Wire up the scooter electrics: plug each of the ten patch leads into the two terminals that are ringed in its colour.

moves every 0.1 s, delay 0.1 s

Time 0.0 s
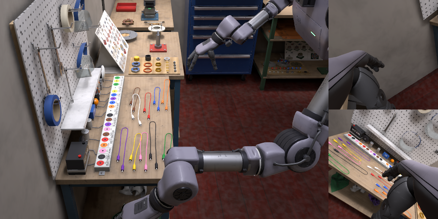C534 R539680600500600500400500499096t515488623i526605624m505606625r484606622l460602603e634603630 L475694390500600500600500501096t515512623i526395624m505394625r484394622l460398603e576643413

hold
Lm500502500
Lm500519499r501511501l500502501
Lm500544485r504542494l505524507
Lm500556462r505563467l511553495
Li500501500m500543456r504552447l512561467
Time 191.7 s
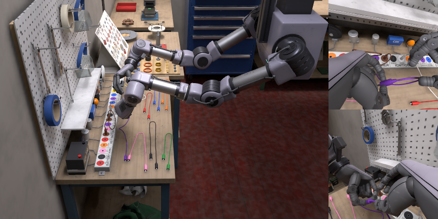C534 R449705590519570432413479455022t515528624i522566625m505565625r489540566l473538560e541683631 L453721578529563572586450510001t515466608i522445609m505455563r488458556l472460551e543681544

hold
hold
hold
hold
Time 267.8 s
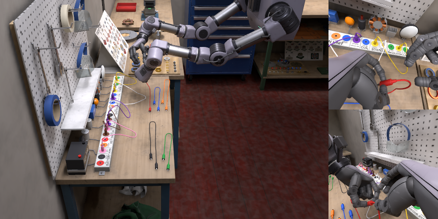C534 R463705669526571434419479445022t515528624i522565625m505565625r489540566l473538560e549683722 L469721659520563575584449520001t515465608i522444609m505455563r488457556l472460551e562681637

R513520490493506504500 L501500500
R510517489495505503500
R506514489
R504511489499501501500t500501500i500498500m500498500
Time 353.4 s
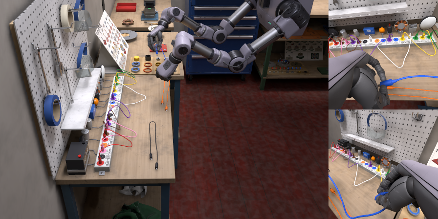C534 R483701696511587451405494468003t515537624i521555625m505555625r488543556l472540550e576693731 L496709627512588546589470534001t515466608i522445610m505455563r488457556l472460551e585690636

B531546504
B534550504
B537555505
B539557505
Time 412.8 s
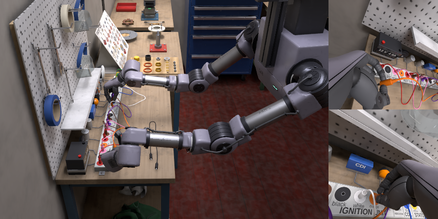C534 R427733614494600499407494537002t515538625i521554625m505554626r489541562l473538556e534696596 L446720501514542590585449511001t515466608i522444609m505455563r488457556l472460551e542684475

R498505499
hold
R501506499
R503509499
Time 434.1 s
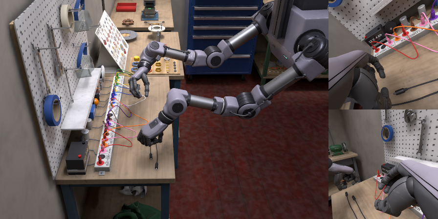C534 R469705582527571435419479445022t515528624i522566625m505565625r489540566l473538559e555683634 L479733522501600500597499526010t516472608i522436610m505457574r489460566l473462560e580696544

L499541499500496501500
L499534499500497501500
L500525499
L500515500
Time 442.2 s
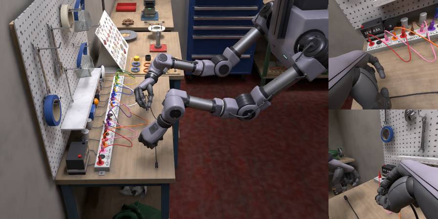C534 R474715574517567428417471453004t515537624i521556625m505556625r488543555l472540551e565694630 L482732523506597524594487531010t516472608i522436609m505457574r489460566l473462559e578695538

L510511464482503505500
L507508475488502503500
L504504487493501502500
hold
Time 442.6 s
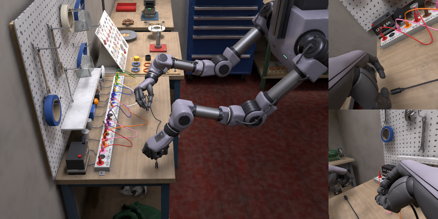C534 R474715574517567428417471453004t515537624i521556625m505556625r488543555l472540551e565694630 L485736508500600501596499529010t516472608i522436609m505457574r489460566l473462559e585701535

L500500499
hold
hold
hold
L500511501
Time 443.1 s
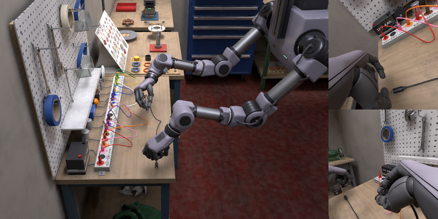C534 R474715574517567428417471453004t515537624i521556625m505556625r488543555l472540551e565694630 L485736507500600500596500529010t516472608i522436609m505457574r489460566l473462559e585701535

L500522501
L500528501
L500527501
L500522500
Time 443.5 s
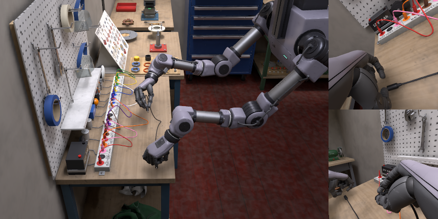C534 R474715574517567428417471453004t515537624i521556625m505556625r488543555l472540551e565694630 L485746508500600500596500529010t516472608i522436609m505457574r489460566l473462559e586702535

L500516500
L500510500
L500506500
hold
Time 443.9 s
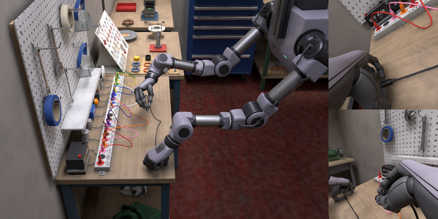C534 R474715574517567428417471453004t515537624i521556625m505556625r488543555l472540551e565694630 L485750508500600500596500529010t516472608i522436609m505457574r489460566l473462559e587702535

L500501500
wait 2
L500501499t500497500i500503500
Lt500495500i500505500
hold
Li500504500
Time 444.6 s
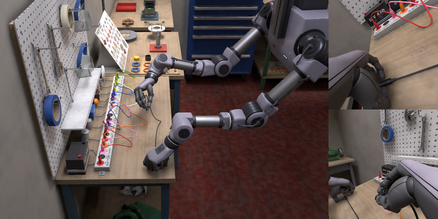C534 R474715574517567428417471453004t515537624i521556625m505556625r488543555l472540551e565694630 L485751508500600500596500529007t516469608i522439609m505457574r489460566l473462559e587702535

Lt500498500i500504500
R500499502 Li500504500
R500493509504503499500 Lt500502500i500500501
R500486519509506498500 L501500500t500499499i500501499m500500499r500500499l500500499
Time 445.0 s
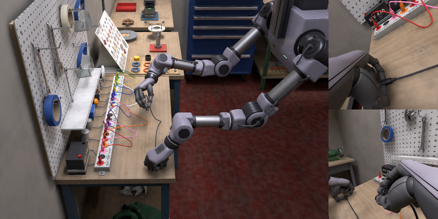C534 R474714574517567428417471453004t515537624i521556625m505556625r488543555l472540551e565694630 L485751507500600500596500529002t516467608i522443609m505457574r489460566l473462559e587702535

R500479528514509496500i499491497m500493496 L501497500t501496498i500503497m500500497r500500497l500500497
R500476533516511495500t501515495m500492496 L500493500t501494498i500505497
R499476533516512495500t502517494i499489496m500491495 L499485498501499499500m500500497r500500497
R499480529515510496500i499490496 L500478496503499499500t501494498i500505498m500500497r500500497l500500498
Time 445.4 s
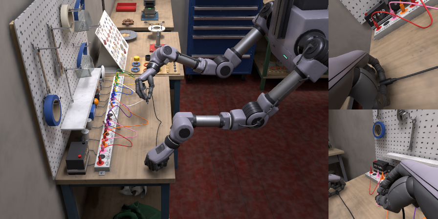C534 R474707585513577438410482459003t515537624i521555625m505555625r488543555l472540551e567695630 L485750507500600500596500529001t516466607i522444608m505457571r489460563l473462557e587702535

R499485522512507497500 L503468489508498498500i500505498m500500497l500500498
R499491514507504498500 L505460484512497496500m500500497r500500497l500500498
R500496507504502499500 L505449477517496494500i500506498m500500497r500499497l500500498
L506444475520495493500
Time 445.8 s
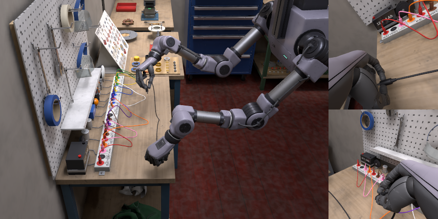C534 R473701595510586450406492468003t515537624i521555625m505555624r488543555l472540551e566694629 L487738504503599510595494532000t516466607i522444609m505457568r489460560l473462555e585700530

L507443472521495493500t501494498m500500497r500499497l500499498
L507450475519495493500
L505463481515496494500
L504475487510498496500m500499498r500499499l500499498
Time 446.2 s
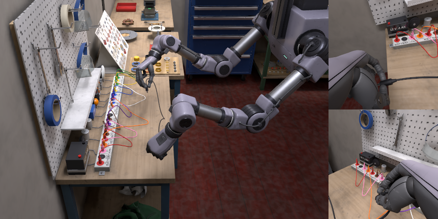C534 R473701596510587451405493468003t515537624i521555625m505555624r488543555l472540551e566693629 L490714494511591539590475534000t515466608i522444609m505457564r488458556l473461553e578688510

Rt502519493i499490496m500492496 L502488494506499498500
L501496498
hold
hold
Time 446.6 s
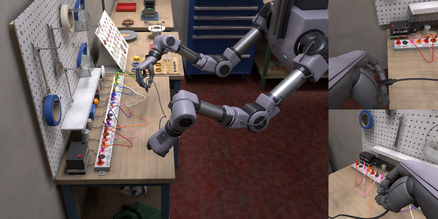C534 R473701596510587451405493468003t515537624i521555625m505555624r488543555l472540551e566693629 L490709492513588546589470534001t515466608i522444609m505456563r488457556l472461551e577686508

hold
hold
hold
L499500499
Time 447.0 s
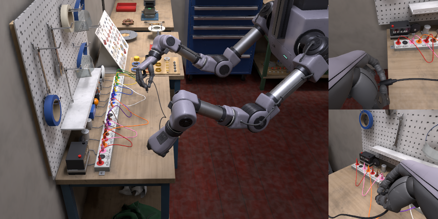C534 R473701596510587451405493468003t515537624i521555625m505555625r488543555l472540551e565693629 L490709492513588546589470534001t515466608i522444609m505456563r488457556l472460551e577686508

hold
hold
hold
B501501500
B503505500
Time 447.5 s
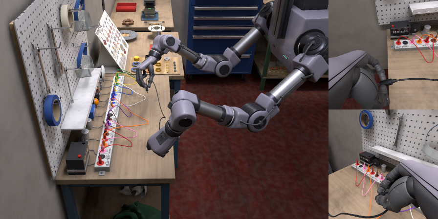C534 R473701596510587451405493468003t515537624i521555625m505555625r488543555l472540551e565693629 L490709491513588546589470534001t515466608i522444609m505456563r488457556l472460551e577685508

L500500500 B507513501
B512524503
B518534504
B523543504
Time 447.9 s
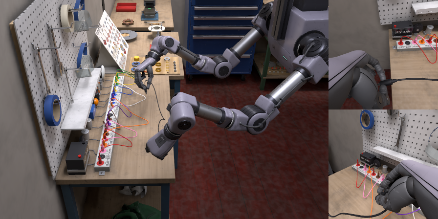C534 R472701591510587451406493468003t515537624i521555625m505555625r488543555l472540551e563693624 L489709487512588546589470534001t515466608i522444609m505456563r488457556l472460551e575685502

B527550505
B530555506
B532558506
B533561506
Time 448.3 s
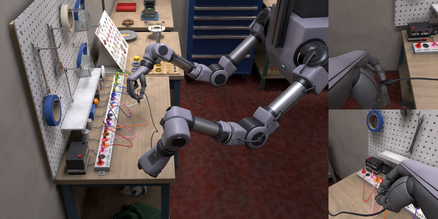C534 R464701567511587451406493467003t515537624i521555625m505555625r488543555l472540551e555693602 L482709463512588546589470535001t515466608i522444609m505456563r488457556l472460551e569685481

B534562506
B534562506
B532559506
B529555506
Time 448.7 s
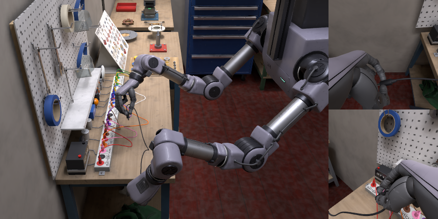C534 R454701537512587452407493465003t515537624i521555625m505555625r488543555l472540551e545693573 L474709433511588546588470537001t515466608i522444609m505456563r488457556l472460551e560685452

B526549505
B523542504
B518533503
B513523503
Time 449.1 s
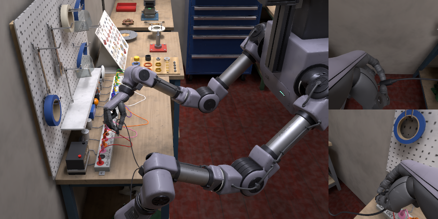C534 R446701511512587452407493464003t515537624i521555625m505555625r488543555l472540551e537693550 L468709408510588546587470538001t515466608i522444609m505456563r488457556l472460551e554685429

B508514502
hold
hold
hold
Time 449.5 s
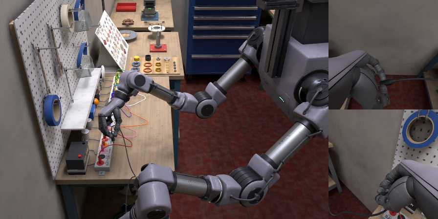C534 R444701503513587452407493463003t515537624i521555625m505555625r488543555l472540551e534693542 L466709400510588546587470538001t515466608i522444609m505456563r488457556l472460551e552685421

hold
hold
hold
hold
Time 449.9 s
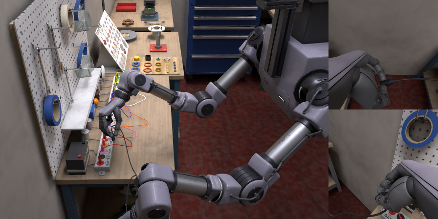C534 R444701504513587452407493463003t515537624i521555625m505555625r488543555l472540551e534693542 L466709401510588546587470538001t515466608i522444609m505456563r488457556l472460551e552685422

hold
R497502514502503500500 L496501513503500500500
R495504530505507500500 L492503529507500500500
R492507545507511500500 L489506545510500499500
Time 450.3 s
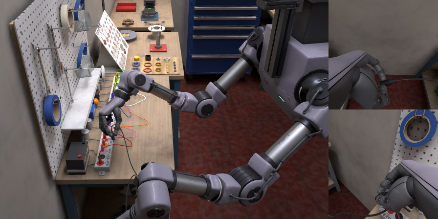C534 R443702509511588454406494467003t515537624i521555625m505555625r488543555l472540551e534694545 L465709406510586550587468537001t515466608i522444609m505456563r488457556l472460551e551686424

R491508551508513500500 L487507550512500499500
R490509556509514500500 L485508555514500499500
R490509557509514500500 L485508555514500499500
R490510557510514499500 L485508556514500499500
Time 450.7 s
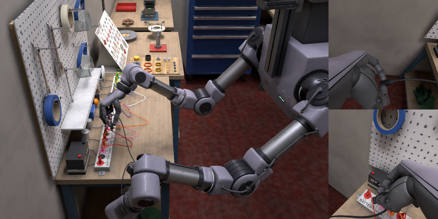C534 R439705529504592462402497483003t515537624i521555625m505555625r488543555l472540551e534696552 L460712426511577563587461531001t515466608i522444609m505456563r488457556l472460551e549687431

R490511557510514499500 L485509556513500499500
R489511558510514500500 L485510557514500500500
R489512557510514500500 L485510556514500500500
R490512555509514500500 L486511555513500499500
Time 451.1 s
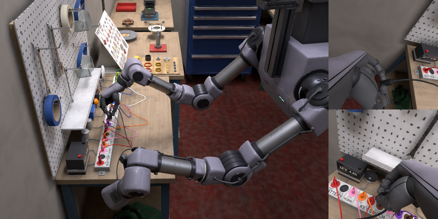C534 R435710553498597475400499502003t515537624i521555625m505555625r488543555l472540551e534697563 L454715450512563577586455523001t515466608i522444609m505456563r488457556l472460551e547688442

R490512555509514500500 L485511555513500499500
R489513557510514500500 L486511553513499500500t502494498i500506496m500499500l500499500
R489514555510514500500 L488509545511499500500
R490516551509513500500 L491507533508500500500
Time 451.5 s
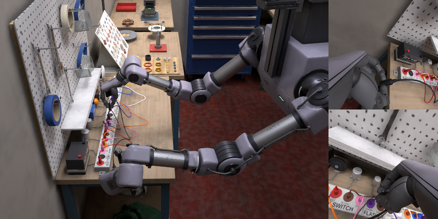C534 R431715577495599488402498522003t515537624i521555625m505555625r488543555l472540551e533696572 L449719472513547587586450514001t515466608i522444609m505455563r488457556l472460551e544686451

R491517543507511500500 L494504521505500500500
R493520531506508500500 L497502510
R495524520504506500500
R497525509
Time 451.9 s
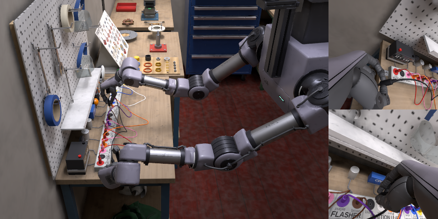C534 R427723594495600499407496535003t515537624i521555625m505555625r488543555l472540551e532694578 L447720480513542590585449511001t515466608i522445609m505455563r488457556l472460551e542684455

R498523502
R499518499
R500513499
hold
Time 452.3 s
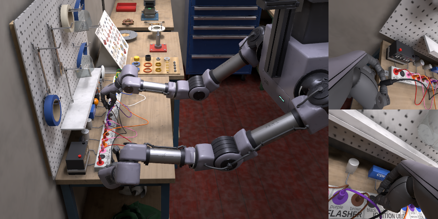C534 R427731595495600499407495537003t515537624i521555625m505555625r488543555l472540551e532694577 L447720480513542590585449511001t515466608i522445609m505455563r488457556l472460551e542684455

R500501500
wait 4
L500500501
hold
R500500501
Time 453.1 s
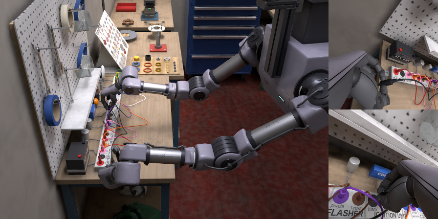C534 R427732595495600499407495537003t515537624i521555625m505555625r488543555l472540551e532695577 L447720480513542590585449511001t515466608i522445609m505455563r488457556l472460551e543684455

hold
hold
hold
R500501500498500499500
R499502499496500498500
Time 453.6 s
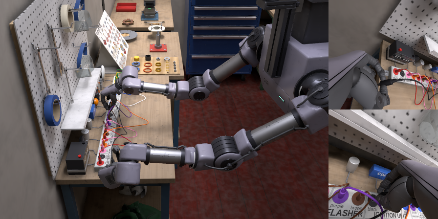C534 R427732595495600499407495537003t515537624i521555625m505555625r488543555l472540551e532695577 L447720480513542590585449511001t515466608i522445609m505455563r488457556l472460551e543684455

R499503500495500497500
R499504500495500497500
R500506500497500498500
R500508499
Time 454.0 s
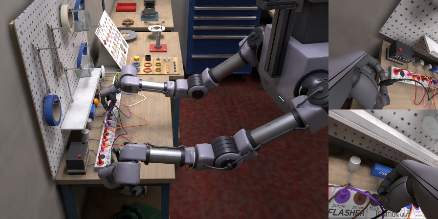C534 R427733595498600493407501537003t515537624i521555625m505555625r488543555l472540551e531693578 L447720480513542590585449511001t515466608i522445609m505455563r488457556l472460551e543684455

R501507499
R502505499
hold
hold
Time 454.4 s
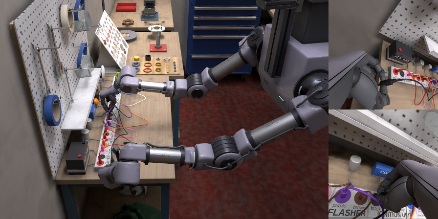C534 R426735595498600492407501537003t515537624i521555625m505555625r488543555l472540551e531693578 L446720481513542590585449511001t515466608i522445609m505455563r488457556l472460551e543684455

hold
Rt503522491i499487495m500489495r500499501
R502505498t504532484i499482492m500485492
R503507498t504533483m500484491
R505510497i498481491
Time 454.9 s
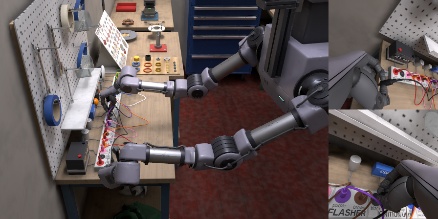C534 R426735595498600492407501537002t515538623i521555625m505556625r488543556l472540551e531693578 L446720481513542590585449511001t515466608i522445609m505455563r488457556l472460551e543684455

R506512497
R507514496
R508517496
R509518496 Lt502493497i500505498
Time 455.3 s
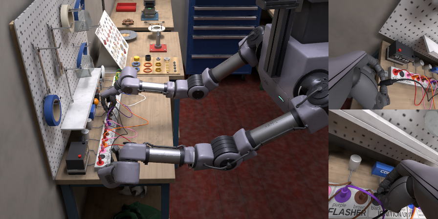C534 R426736595497600493407500537002t515539623i521555625m505556625r488543556l472540551e532694578 L446720481513542590586449511001t515466608i522445609m505455563r488457556l472460551e543684455

hold
R509517496
hold
hold
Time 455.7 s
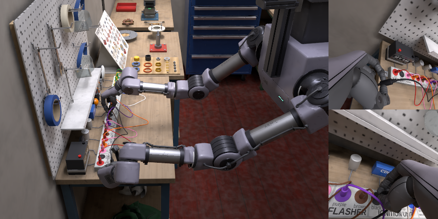C534 R427736595496600493407499537002t514539623i521555625m505557625r488543556l472540551e532694578 L446720481513542590586449511001t516466608i522444609m505455563r488457556l472460551e543684455

R505511496t507540476i498476488m500478487
R503507496t507541474i498475487m500477487
R502506496t508542474m500476486
L502500499
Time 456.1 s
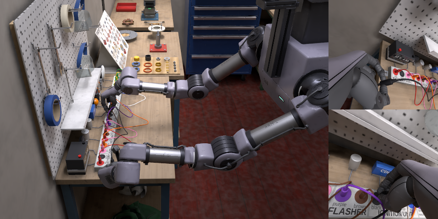C534 R427736595498600493407500537001t514540623i521555625m505557625r488543556l472540551e532694578 L446720481513542590585449511001t516466608i522444609m505455563r488457556l472460551e543684455

R504509496
R506512496
R507515495
R508518495
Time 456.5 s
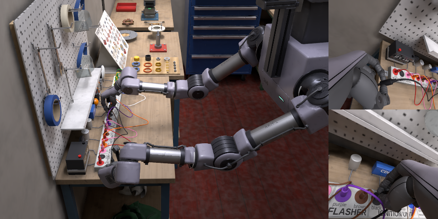C534 R427736595497600493407500537001t514540623i521555625m505557625r488543556l472540551e532694578 L446720481513542590586449511001t516466608i522444609m505455563r488457556l472460551e543684455

R510521495
R511524495
hold
R510521495
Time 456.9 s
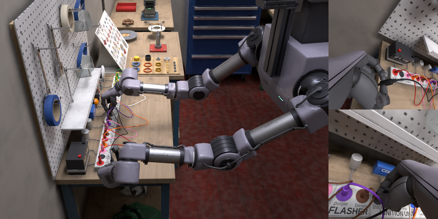C534 R428739594497600493407500537000t515544622i521548623m505562627r488542556l472540551e533695578 L446720481513542590586449511001t516466608i522444609m505455563r488457556l472460551e543684455

hold
Rm500469483
hold
hold
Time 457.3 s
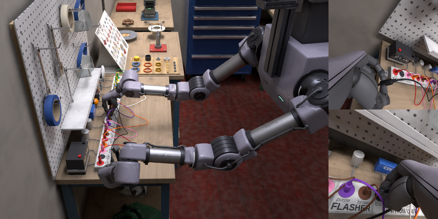C534 R428739594497600493407500537000t513544621i521548623m505562627r488543556l472540551e533696577 L446720481513542590586449511001t516466608i522444609m505455563r488457556l472460551e543684455

R505499498500500498500
R503485498501500499500
R500470499502500501500
R496463501503500502500t508535478i499482490m500470482r500501499
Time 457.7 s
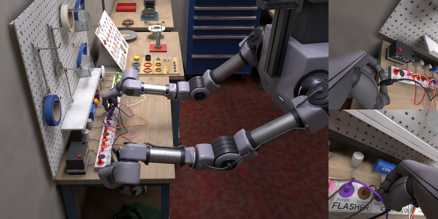C534 R429735594497600494407500537000t513545621i521548623m505563628r488543556l472540551e533695578 L447720481513542590585449511001t516466608i522444609m505455563r488457556l472460551e543684455

R494470503504500502500t507529484i499485493m500473485l500500499
R495483502504500502500t506522489i499489495m500477488r500501498l500501498
R499499500t505515494i499493497m500480491l500501499
R500508500t505519492i499491496m500479490
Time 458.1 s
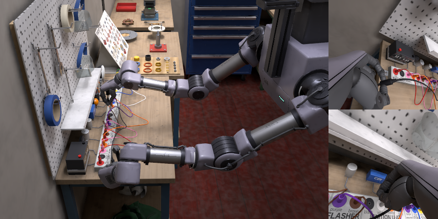C534 R427725595494600500407495537000t513543622i521549624m505562628r488544554l472541549e532694577 L447720480513542590585449511001t516466608i522444609m505455563r488457556l472460551e543684455

R500513501t506524489i499489495m500477488r500500501l500499501
R499513501t506529485i499486494m500475487
R500512500i499486493
R500510500
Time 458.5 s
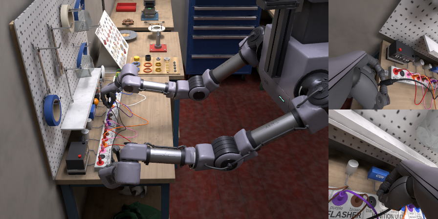C534 R427730595494600500407495537000t513543622i521548624m505562628r488544555l472540550e532694577 L447720481513542590585449511001t516466608i522444609m505455563r488457556l472460551e543684455

R500508500
R500505500t506522490i499491496m500478489
R500502500t505518493i499493497m500480491
hold
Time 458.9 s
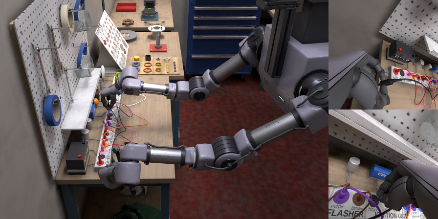C534 R427732595494600500407495537000t513543623i520548624m505562628r488544555l472540550e532695577 L447720481513542590585449511001t516466608i522444609m505455563r488457556l472460551e543684455

Rt505523489i499489495m500478489
Rt506529486i499487494m500475487
Rt506530484i499486493m500475486
Rt506524489i499489495m500478489
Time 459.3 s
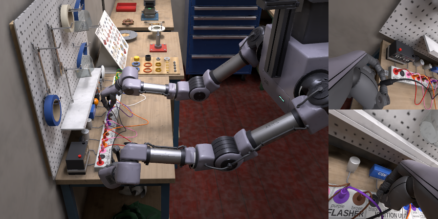C534 R427733595494600500407495537000t512543623i520548624m505561629r488544555l472540550e533695577 L447720481513542590585449511001t516466608i522444609m505455563r488457556l472460551e543684455

Rt505520492i499492496m500480490
Rt504512496i500496498m500484492
R500501500t504511496m500484493
Rt504512495
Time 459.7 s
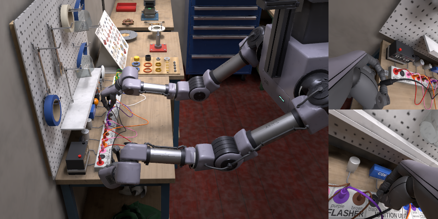C534 R427732595494600500407495537000t513541623i521548624m505561629r488544555l472540550e533695577 L447720481513542590585449511001t516466608i522444609m505455563r488457556l472460551e543684455

hold
Rt503513496
Rt503512496i500496499
R501502499m500485493
